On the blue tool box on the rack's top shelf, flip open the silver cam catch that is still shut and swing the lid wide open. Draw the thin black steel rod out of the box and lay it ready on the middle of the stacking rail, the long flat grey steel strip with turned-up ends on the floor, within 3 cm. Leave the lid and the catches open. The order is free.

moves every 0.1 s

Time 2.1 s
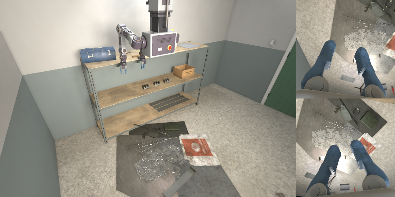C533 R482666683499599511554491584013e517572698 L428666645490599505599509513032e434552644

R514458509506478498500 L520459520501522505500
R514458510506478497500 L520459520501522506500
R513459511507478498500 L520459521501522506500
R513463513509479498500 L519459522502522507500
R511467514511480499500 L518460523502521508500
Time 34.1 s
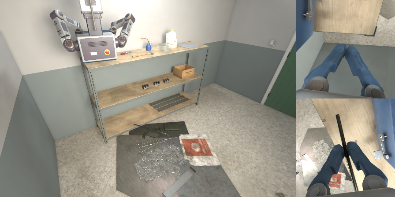C533 R385606676465593487464500593004e455531657 L329606653508600503538500407000e309522598

B458485508
B455484509
B451482510
B447481511
B444480511
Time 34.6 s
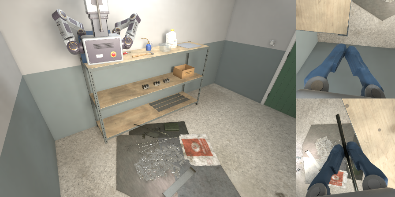C533 R399606657466593486461500592004e470531641 L344606632508600503541500409000e326522577

B441479511
L500500500 B438477512
B435476513
B433476513
B432475513
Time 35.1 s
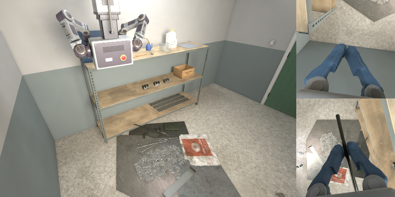C533 R419606632466593484457500590004e491531619 L366606604508600504545500411000e350522549

B430474514
B429474514
B427474514
B427473515
B426473515
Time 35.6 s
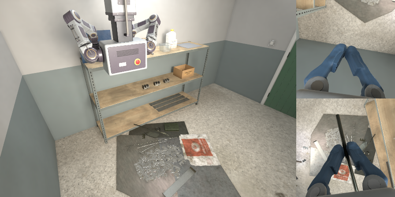C533 R444606604467593482452500588004e516531595 L392606574508600504549500413000e379522518

B426473515
B426473514
B426473514
B427473514
B428474515
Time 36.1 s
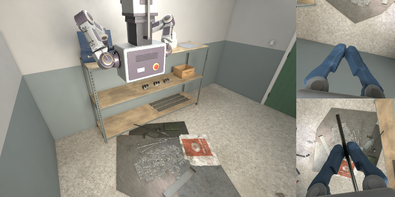C533 R471606577468593481448500585004e543531572 L420606545507600504554500416000e410522488

B430474514
B431475514
B433475513
B435476513
B437477512
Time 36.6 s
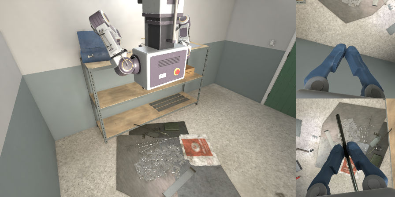C533 R497606554469593479443500582004e569531552 L448606519507600505558500418000e441522461

B440479512
B443480511
B446480511
B449481510
B453483509
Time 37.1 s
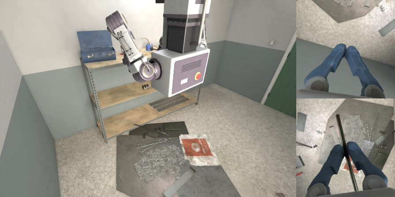C533 R519606535470593478440500580004e592531537 L471606498507600505561500421000e467522441

B457485508
B461486508
B465487507
B469489506
B474491505
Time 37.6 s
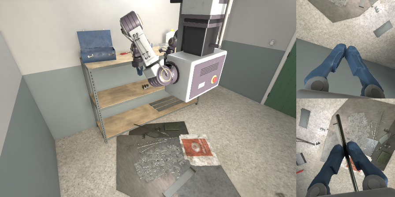C533 R535606523471593477438500579004e607531527 L488606485507600505563500423000e485522427

B478493505
B483494504
B487495502
B492497501
hold
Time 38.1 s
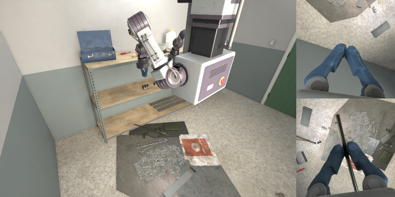C533 R541606518471593477437500578004e613531522 L495606480507600505564500423000e492522422

hold
hold
hold
hold
R500502500 L500502500
R500505500e500505500 L500505500e500505500
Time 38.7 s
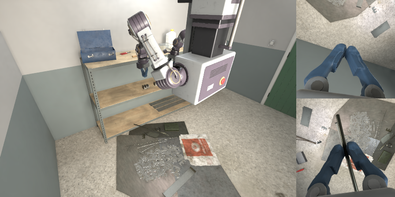C533 R541606518471593477437500578004e613531522 L495607479507600505564500423000e492522422

R500509500e500509500 L500509500e500509500
R500512500e501514499 L500513500e500514499
R500516500e501517499 L500516500e500517499
R500520500e500521500 L500520500e500521500
R500524500e500524500 L500524500e500523500
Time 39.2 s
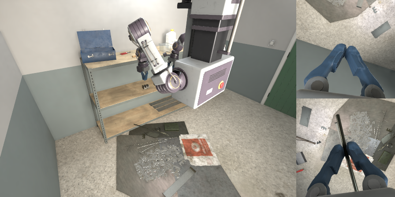C533 R541613518471593477437500578004e613537522 L495613479507600505564500423000e492528422

R500528500e499526501 L500528500e500526501
R500532500e499528502 L500532500e499528502
R500531500e499528501 L500531500e499528502
R500529500e500527501 L500529500e499527501
R500526500e500526500 L500526500e500526500
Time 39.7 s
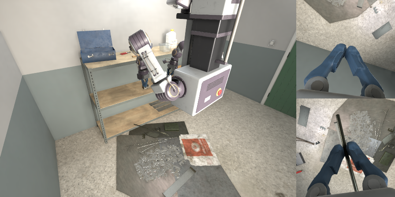C533 R541626518471593477437500578004e613549523 L495626479507600505564500423000e492539422

R500525500e500526500 L500525500e500526499
R500525500e500526500 L500525500e500526499
R500526500e500526500 L500526500e500526500
R500527500e500526500 L500527500e500526500
R500526500e500526500 L500526500e500526500
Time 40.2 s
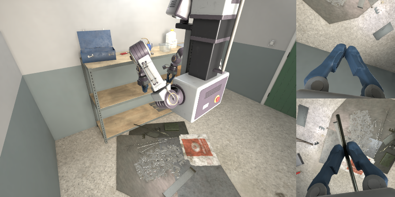C533 R541637518471593477437500578004e613560523 L495637479507600505564500423000e492550422

R500526500e500526500 L500526500e500526500
R500525500e500526500 L500525500e500526500
R500525500e500526500 L500525500e500526500
R500525500e501525499 L500525500e500526500
R500526500e500526500 L500526500e500526500
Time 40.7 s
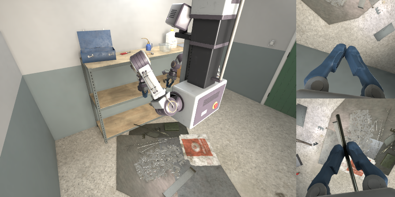C533 R541648518471593477437500578004e613571523 L495648479507600505564500423000e492561422

R500526500e500526500 L500526500e500526500
R500526500e500526500 L500526500e500526500
R500525500e500526500 L500526500e500526500
R500525500e500526500 L500525500e500526500
R500525500e500525500 L500525500e501525500
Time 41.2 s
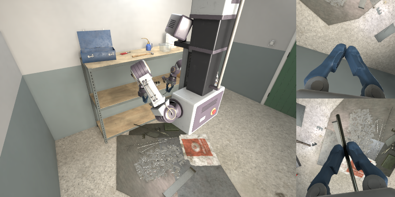C533 R541659518471593477437500578004e613582523 L495660479507600505564500423000e492573422

R500525500e500525500 L500525500e501525500
R500526500e500525500 L500526500e500526500
R500526500e500526500 L500526500e500526500
R500526500e500526500 L500525500e500526500
R500526500e500526500 L500526500e500526500
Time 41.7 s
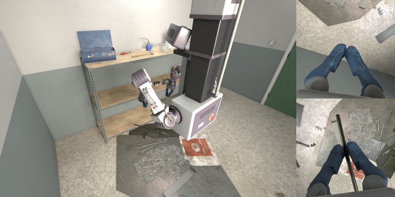C533 R541671518471593477437500578004e613593523 L495671479507600505564500423000e492584422

R500525500e501526500 L500525500e500526500
R500526500e500526500 L500526500e500526500
R500526500e500526500 L500526500e500526500
R500526500e500526500 L500527500e500526500
R500526500e500526500 L500526500e500526500
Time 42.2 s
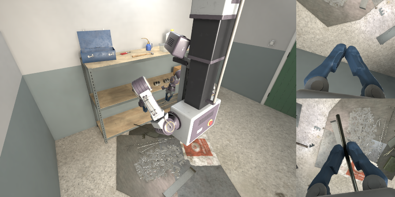C533 R541682518471593477437500578004e613604523 L495682479507600505564500423000e492595422

R500525500e501525499 L500525500e500526500
R500525500e500526500 L500525500e500526500
R500525500e500526500 L500526500e500526500
R500526500e500526500 L500527500e500526500
R500527500e500526500 L500526500e500526500
